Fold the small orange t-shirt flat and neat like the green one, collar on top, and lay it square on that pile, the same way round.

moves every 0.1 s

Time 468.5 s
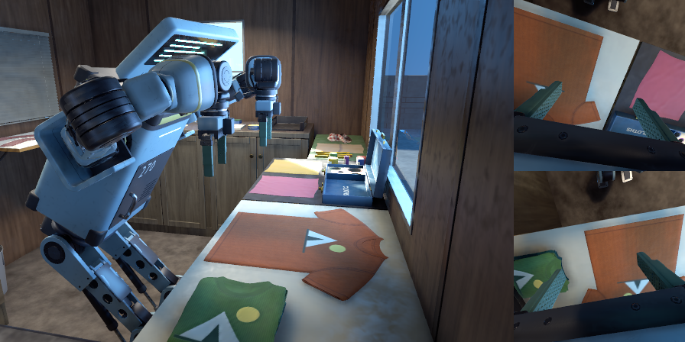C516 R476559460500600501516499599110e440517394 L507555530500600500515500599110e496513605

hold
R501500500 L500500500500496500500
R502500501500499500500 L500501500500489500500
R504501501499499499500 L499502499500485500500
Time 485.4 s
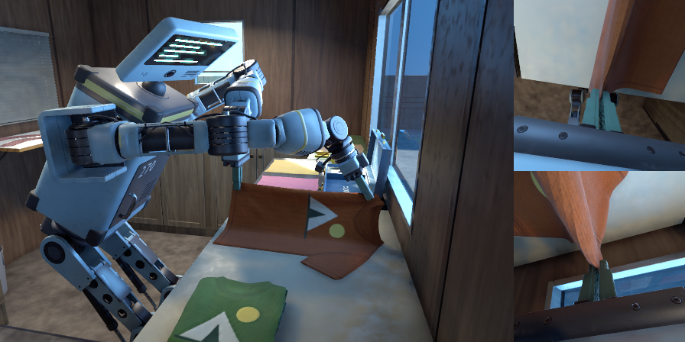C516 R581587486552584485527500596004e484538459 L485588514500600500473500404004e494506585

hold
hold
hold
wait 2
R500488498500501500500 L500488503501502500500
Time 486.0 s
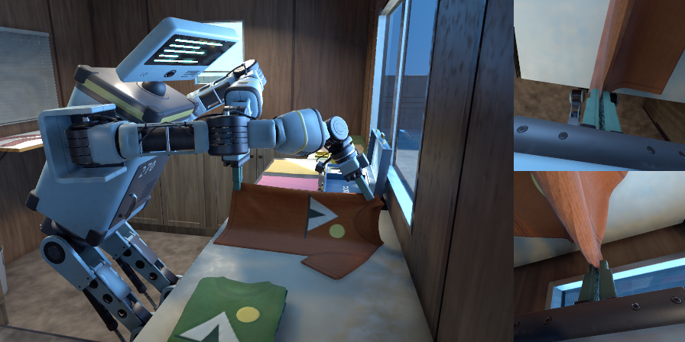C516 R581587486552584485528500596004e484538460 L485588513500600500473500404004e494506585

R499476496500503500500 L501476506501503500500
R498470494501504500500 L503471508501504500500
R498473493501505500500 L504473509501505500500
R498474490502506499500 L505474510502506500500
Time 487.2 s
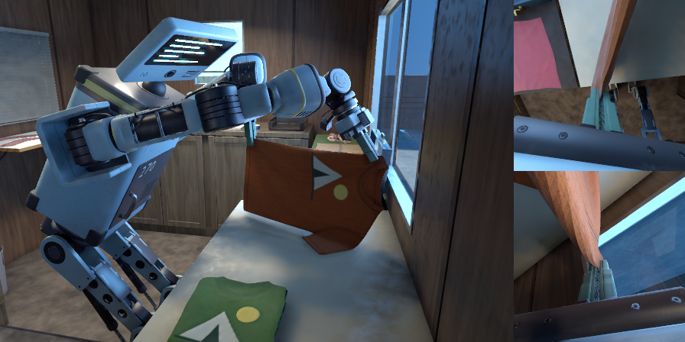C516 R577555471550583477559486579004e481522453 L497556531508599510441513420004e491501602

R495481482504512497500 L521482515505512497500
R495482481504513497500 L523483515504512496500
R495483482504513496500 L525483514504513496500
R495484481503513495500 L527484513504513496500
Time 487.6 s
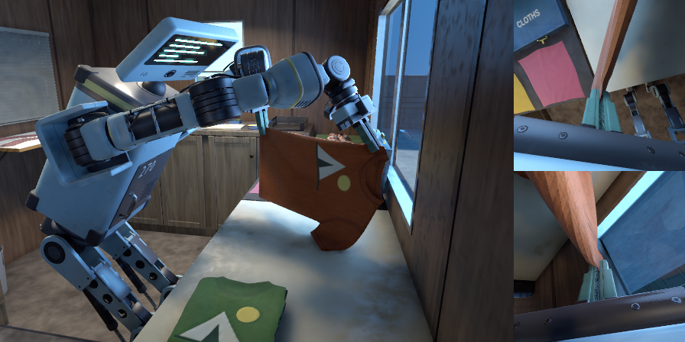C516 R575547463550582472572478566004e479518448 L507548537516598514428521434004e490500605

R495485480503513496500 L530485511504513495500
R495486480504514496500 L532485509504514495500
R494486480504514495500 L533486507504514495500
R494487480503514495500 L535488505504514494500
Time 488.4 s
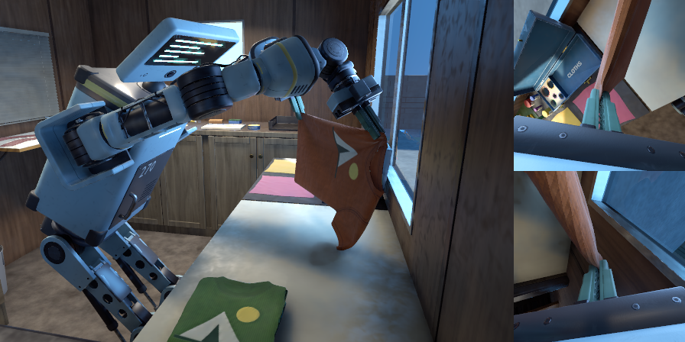C516 R570536447548578460587462532004e475512440 L536537541535593513413538468004e490501604

R494491481502513495500 L537491494501513494500
R495492482501513495500 L537492492501513494500
R496492482500513495500 L537492491501513494500
R495493482501512495500 L536493488501512494500
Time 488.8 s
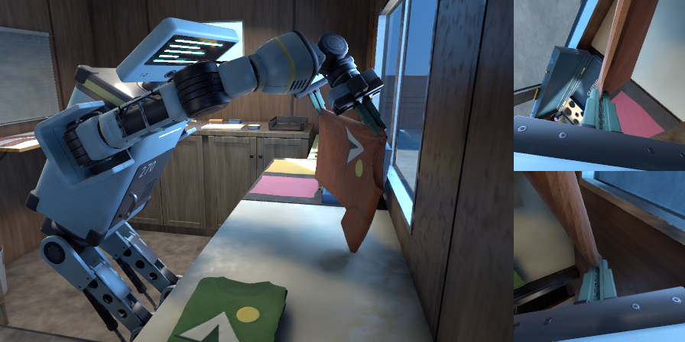C516 R567532438545574451588454511004e473511438 L555533537546589506412546488004e492503600

R495493483501511495500 L534494487501512495500
R496494484500511495500 L533494486501511495500
R496495485500511496500 L531495485500511495500
R496495486500510496500 L529496485500510495500
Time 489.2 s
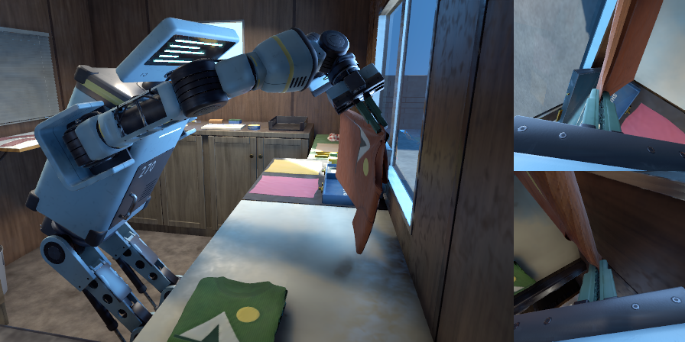C516 R565530431542572445586449498004e473510437 L567531531551586499414551502004e494506591

R497496487499509496500 L527496485500509496500
R497497488499508497500 L524496485500508497500
R497498490500507498500 L522497486499508497500
R497498491500506498500 L519498488499507497500
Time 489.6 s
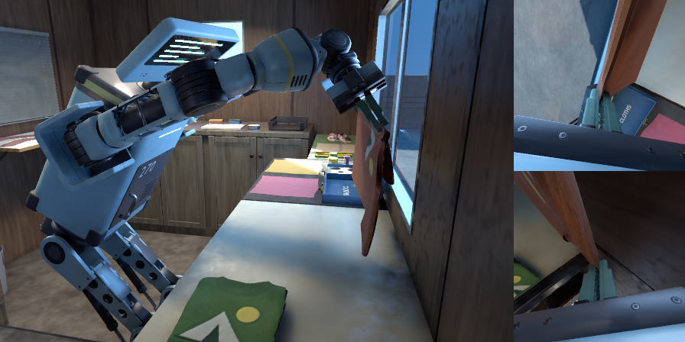C516 R564529426538570439582444487004e472510437 L579529525555583491418555513004e495508580

R498498493499505498500 L517498489500505497500
R498498494499505498500 L513499491500504498500
R499499495500504499500 L510500493500503499500
R499500497 L506499496500502499500
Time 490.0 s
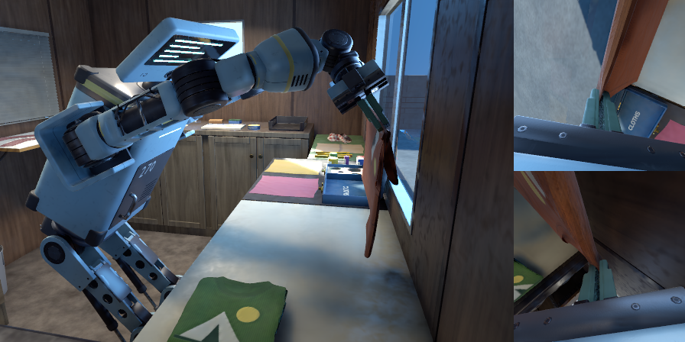C516 R563528423535569436580443482004e473510437 L584529521556582488420557517004e494511570

hold
hold
hold
hold
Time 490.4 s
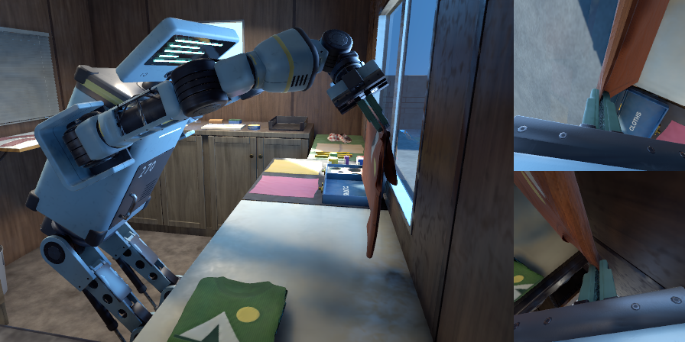C516 R563528423535569436580443483004e473510437 L585529521556582487420558518004e494511569

hold
hold
hold
hold
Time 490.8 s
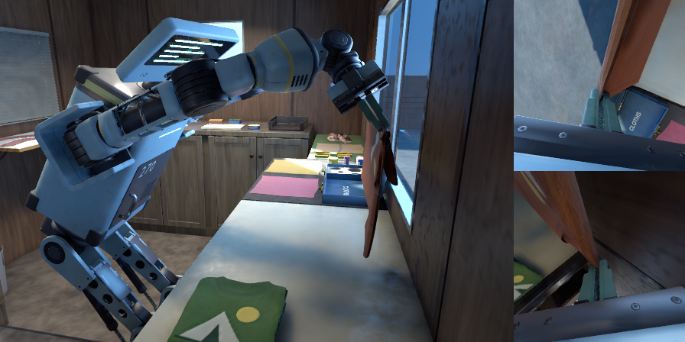C516 R563528423535569436580443483004e473510437 L585529521556582488420558517004e494511569

hold
hold
hold
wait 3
R498507500 L497507501
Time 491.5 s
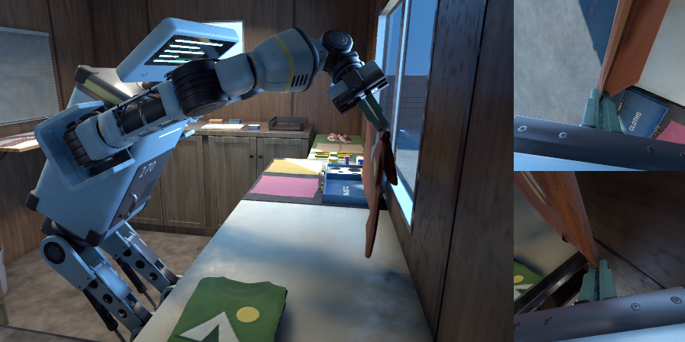C516 R563528423535569436580443483004e473510437 L585529521556582488420558517004e494511569

R495513501 L494513501
R491515502 L492515502
R488512502501500501500 L489513503500500501500
R484511503 L484512503
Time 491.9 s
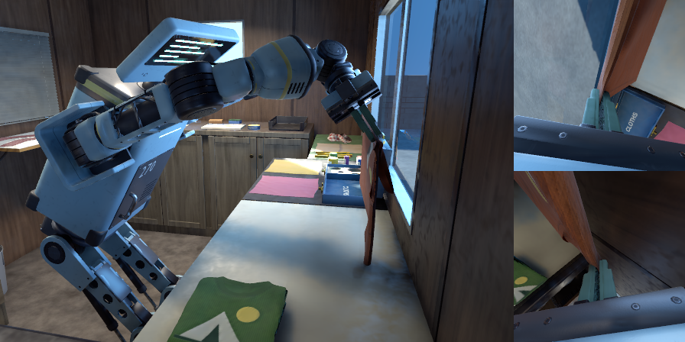C516 R560534424535569437580443483004e471511431 L581535522556582488420557517004e497512579

R480511504e491496483 L481511504501501502500
R479512504500501501500 L479512505
R479513504500501502500 L478514505500500502500
R479517504501500503500 L479517505500500502500e499499522
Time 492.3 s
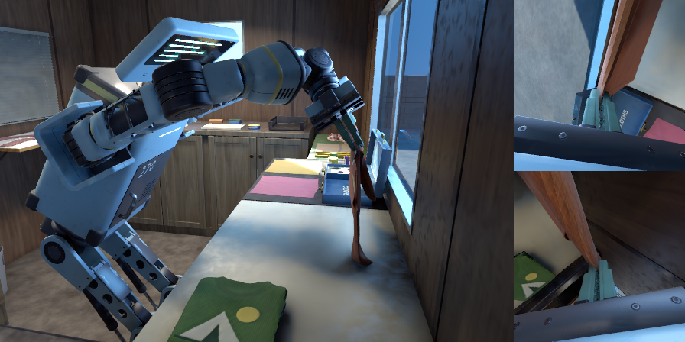C516 R552538426534569437581444482004e466510423 L573539523555583488419556518004e497512590

R479518504 L479518504500500502500
R478519504501500502500 L478519504501500502500
R477520504500501502500 L478520505501500503500
R477521504500501503500 L478521505
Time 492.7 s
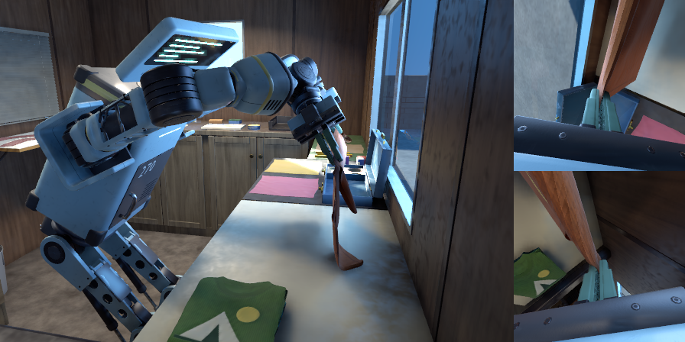C516 R541547428532571437583447482004e463512417 L562549526552585489417553518004e497512599

R478521504501500503500 L478521505500500502500
R477521504501500502500 L477522505501500503500
R476522505501501502500 L476523505501501503500
R476524505501501503500 L476523505501501503500
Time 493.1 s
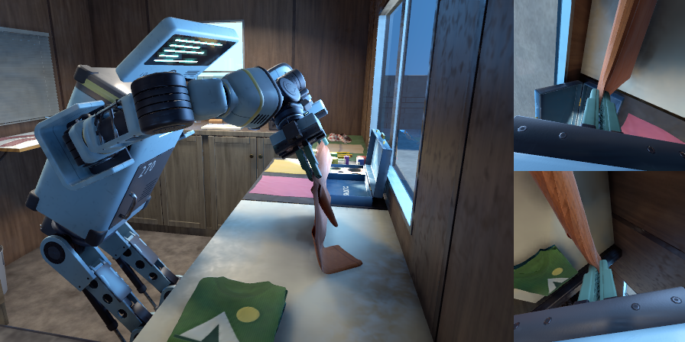C516 R531557430530573438584450482004e460516411 L552558528549586489416550519004e497515605

R477524505500500503500e494501493 L477523505501500503500
R477524504500500503500e494497495 L477524505501500503500
R476523504501500503500e495500495 L476524506500500503500
R475524505501500503500 L475524505500500503500
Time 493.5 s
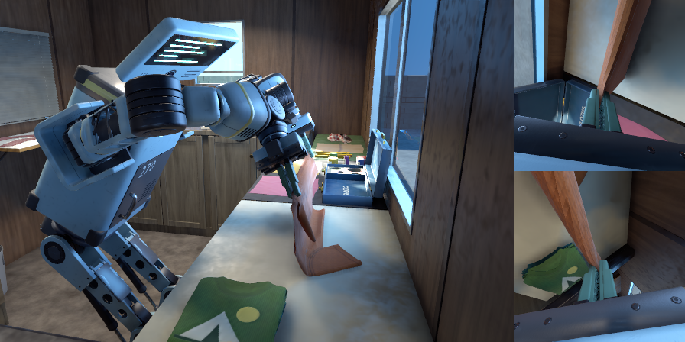C516 R520568432527574438586453482004e457516408 L542569530546588490414547519004e496518610

R476524505501501503500 L476524505501500503500
R476524505501501503500 L476524505501500503500e500506506
R476523505501500503500 L477524505501500503500e500506506
R477523505e498500498 L477523505e500506505
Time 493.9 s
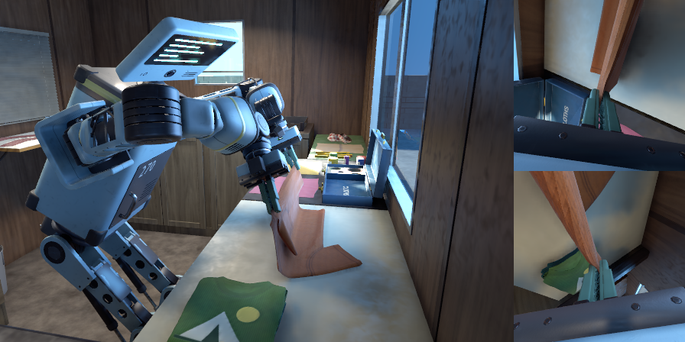C516 R511577435524575439588456481004e456520406 L533578532543590491412544519004e496521613

R477524504501501503500e499497501 L476523505501501503500e501507505
R477522505 L477523505501500503500e501509505
R478522505500500503500 L478522505501500503500e501508503
R478522504500500503500 L479522505
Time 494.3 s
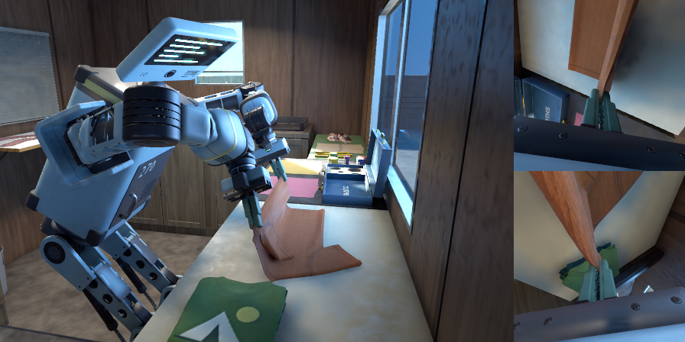C516 R500588437521577439590460480004e457521406 L521589535539592492411540520004e497525615

R479522504501500502500 L479522505500500502500
R480521504501500502500 L480521504500500503500
R480520504 L480520504
R481519504500500502500 L481519504501500502500
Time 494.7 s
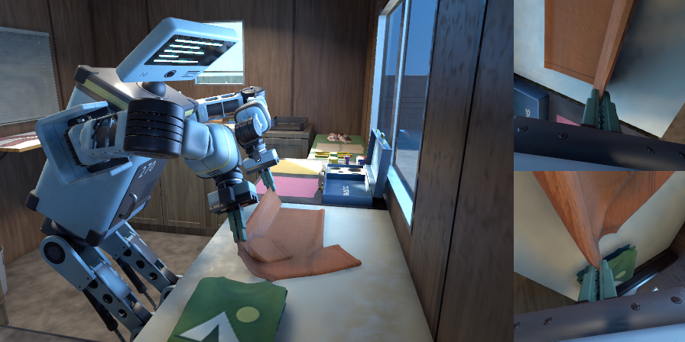C516 R491598439519578440591463480004e458526405 L512599537536593492409537520004e497530616

R482518504501500502500 L482518504501500502500
R483517503501500502500 L482517504
R483515503 L483515504500500501500e501506500
R484514503500501501500 L484513504500500502500
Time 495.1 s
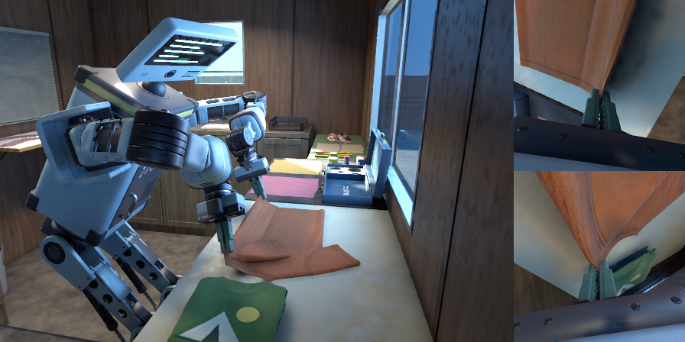C516 R483605441518579441591465480004e459531405 L505606538535593492409536520004e498534616

R485512503e504505503 L485512503
R486511503500500501500 L486511503
R488509503 L488509503
R493505502 L493506501
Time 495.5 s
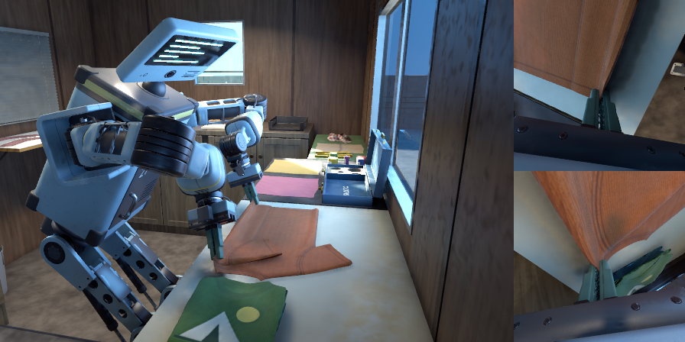C516 R477610442517579440592465480004e461534406 L499611540534594492408535520004e498537615

R498502500
hold
L500500501
hold
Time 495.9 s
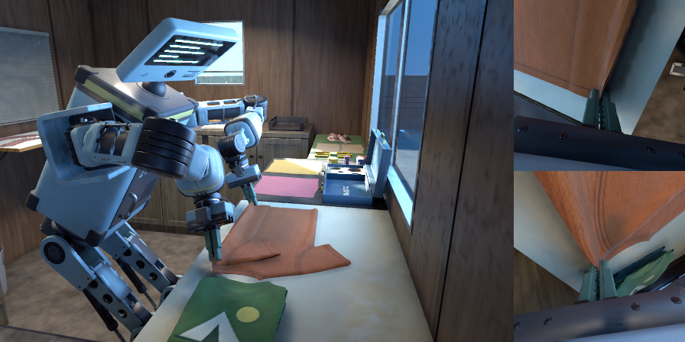C516 R476610442517579440592465480004e461534406 L498612540534594493408534520004e498537615

hold
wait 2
R499500500500500501512 L500500500500500500512
R499501500500500501524 L499501500500500500524
R499501500500500500500 L498501500
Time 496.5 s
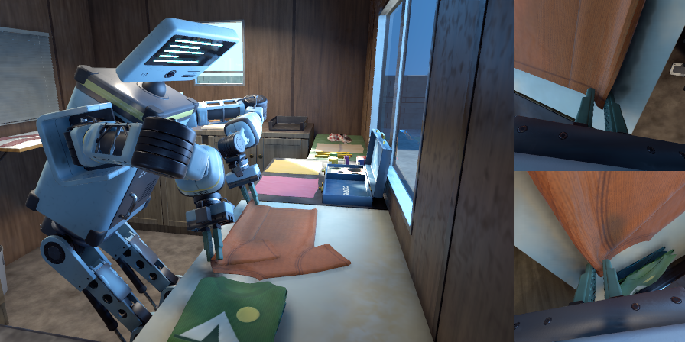C516 R476610442516579440592466480012e461534406 L498612540534594492408535520016e498537615

R498500501500500500514 L498500500500500500511
R497498501 L497499501
R497496501 L497497501
R496492501 L496492501501500501500
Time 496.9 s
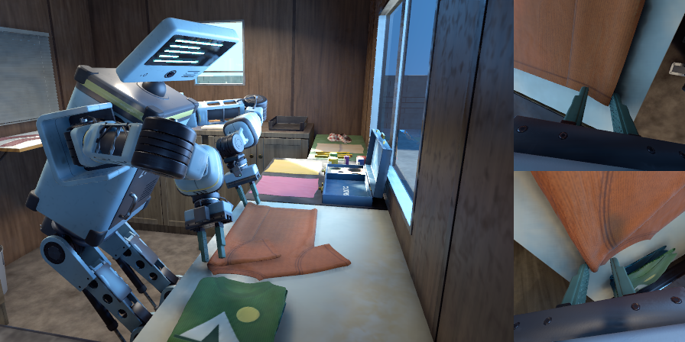C516 R475610442516579440592466480034e461534406 L497611540534594492408535520034e498537615

R495488501501500502504 L495487501501500502504
R495484500501500504500 L496483500501500504500
R497481500501500504500 L498481500501500505500e498484504
R501480500501500505500 L501480500501500505500
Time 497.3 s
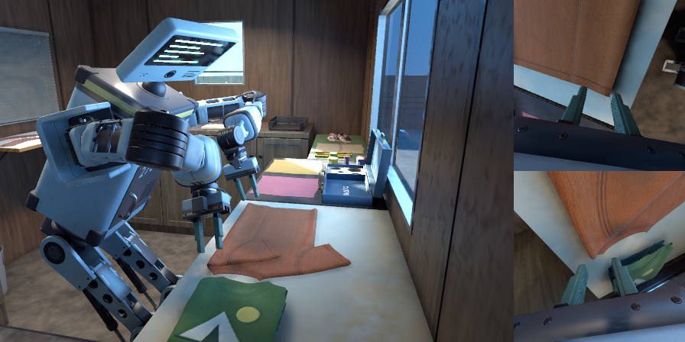C516 R473603443513580442593470480038e458530404 L495604540529596494407530520038e498532616

R505480499501500506506 L504480499501500506506
R508482498501500507500e495484500 L508482498501500507500
R510486498501500507500e497483502 L510486498501500506500
R507492498e498488502 L507492498501500504500
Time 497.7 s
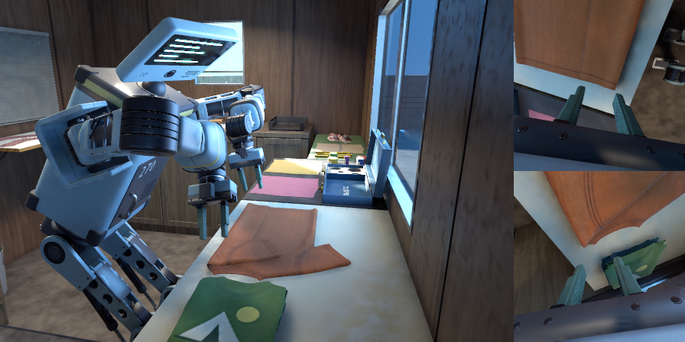C516 R476596442506582443596479479044e456524404 L497597540521598495405522521044e496527617

hold
L500499500
hold
L500500500500500500496
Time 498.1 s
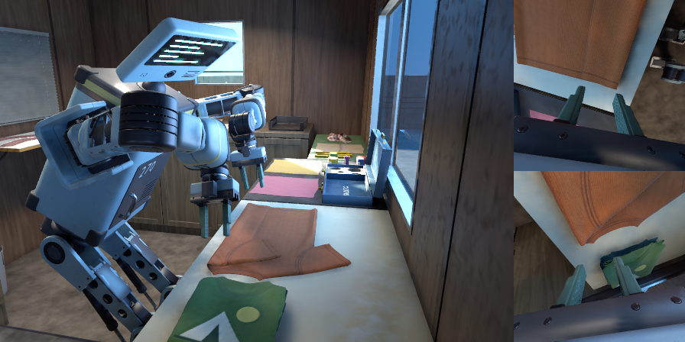C516 R477595442504582444596481479044e456523404 L498596540518598496404519521044e496527617

R504500501501500500500 L502501500
R508500501 L505501499
R514501501503500501500 L510500498500500501500
R520501501505500501500 L513500497
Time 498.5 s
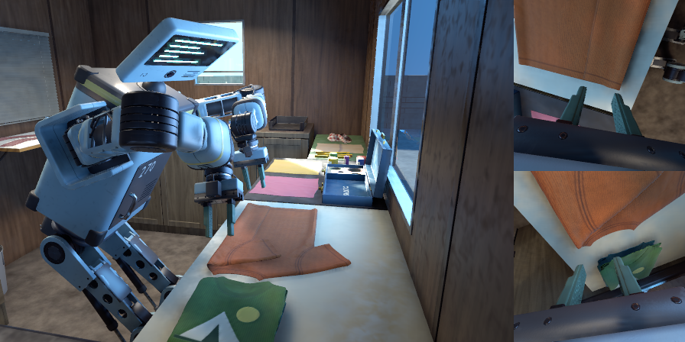C516 R480595442504584446596482479044e456523404 L501596539518598496404518521040e496528617

R526501502506500501500 L517501497500500502500
R532502502507499500500 L520501496501500502500
R537503503508499500500 L524501495501500502500
R539503503509499501500e506503505 L526502494501500503500
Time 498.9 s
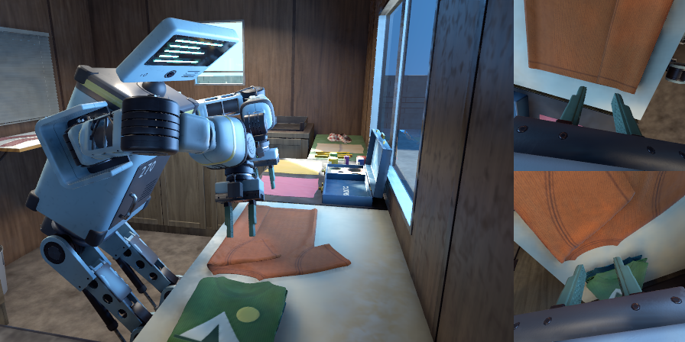C516 R494596443503589455596485478044e456525404 L509596537515599497403515521040e497529615

R542504504510499501500e508503507 L528503495501500503500
R545504504510499501500 L529504495500500503500
R546505503510499501500 L529505494500500503500
R546507504511498500500 L530506494501500503500e504503486
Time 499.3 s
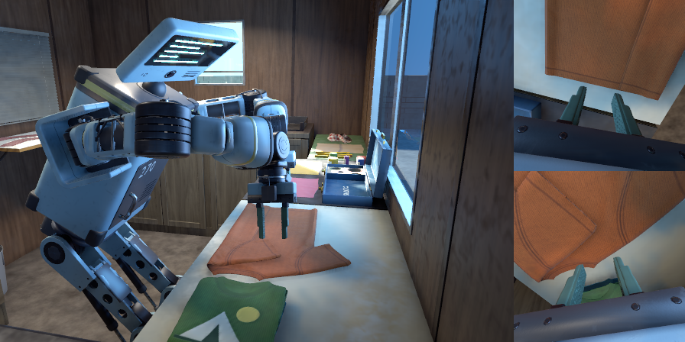C516 R511597444502594467597490477044e461527408 L520597535510599498403510521040e499532610

R545508504511498500500 L530507494501500503500
R545509504510499501500 L529508494501500502500
R543511504509499501500 L527510494501500502500
R541511504509499500500 L526510495500500502500
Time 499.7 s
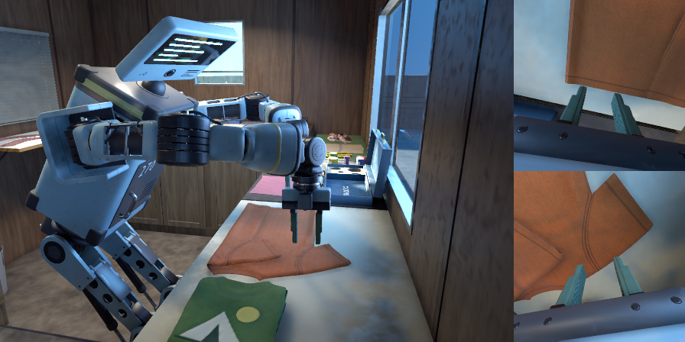C516 R533601446501599484597496478044e469533416 L535601532505600499402505521040e501535602

R537512504509499500500 L524510495500500502500
R533512504508499500500 L522511496501500502500
R528511503506500500500 L519511497501500502500
R523510502505500500500 L515510497
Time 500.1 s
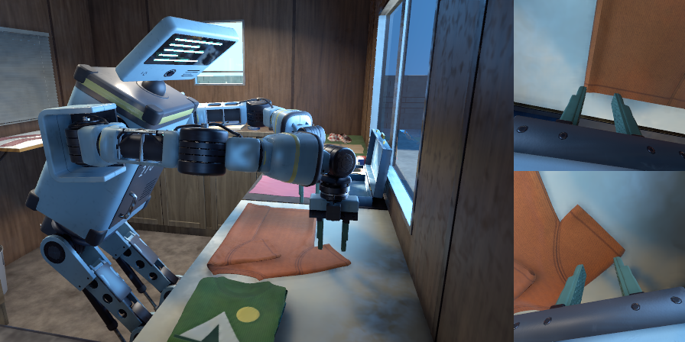C516 R548606447500600496598499478044e476541427 L544606530501600500402501522040e503539594

R516508502504499500500 L510507498
R509506501 L506505499500500500500
R504502501 L502503499
R502500500
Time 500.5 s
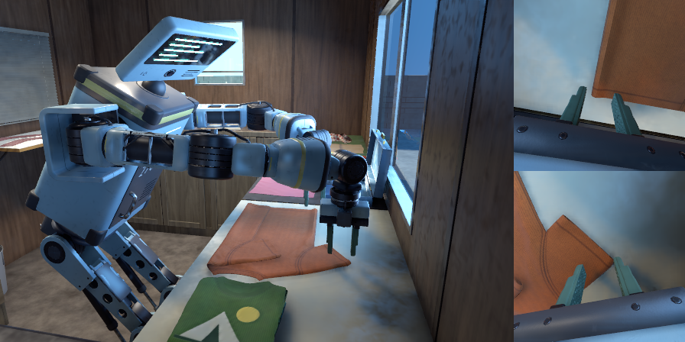C516 R553609447500600500598500479044e478544433 L547609529500600500402500522040e503541591

hold
R500500500
hold
R500501500 L501501500
R501502499 L500502500
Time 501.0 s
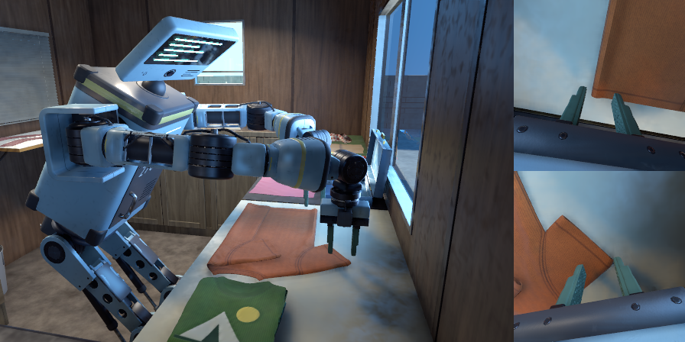C516 R553609447500600500598500479044e478544433 L548609529500600500402500521040e503542591

R502505499 L499505499
R502508499 L500507499
R501510499 L500509499
R501511498 L499510500
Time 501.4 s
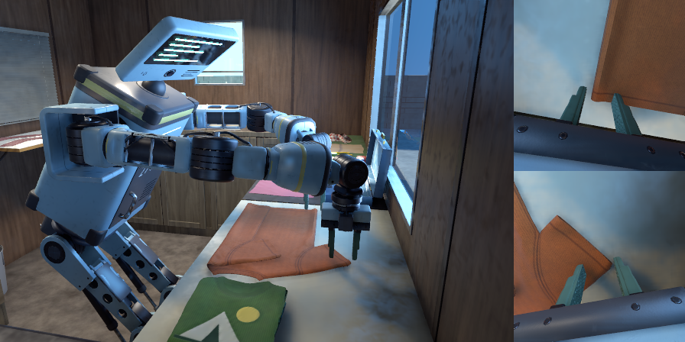C516 R554612447500600500598500479044e479546434 L547612529500600500402500521040e503543590

R501510498 L499510500
R501507499 L500507500
R501503500 L500504500
hold
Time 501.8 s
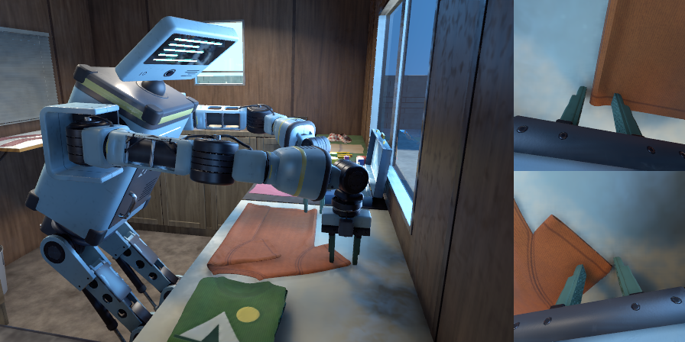C516 R554614446500600500598500479044e479547436 L547614529500600500402500521040e503544590

hold
hold
hold
R499503500500500500495 L499503500500500500495
R498502501500500500489 L498503500500500500490
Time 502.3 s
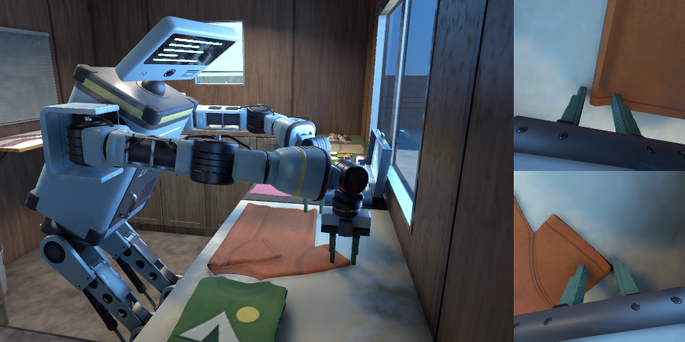C516 R553614446500600500598500479033e479547435 L547614529500600500402500521032e503544590

R498502500 L497503500
R498502500500500500494 L498503501500500500495
R497502500 L497503501
R497502500500500500495 L498503501500500500495
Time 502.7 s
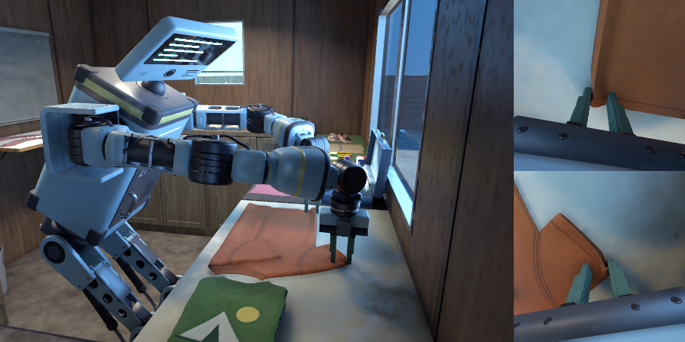C516 R552614447500600500598500479022e478547434 L545614529500600500402500522020e503544591

R497502501 L497503501
R497502501500500500495 L497503501500500499495
R497502501 L497503501
R497502500500500500494 L498503501500500500496
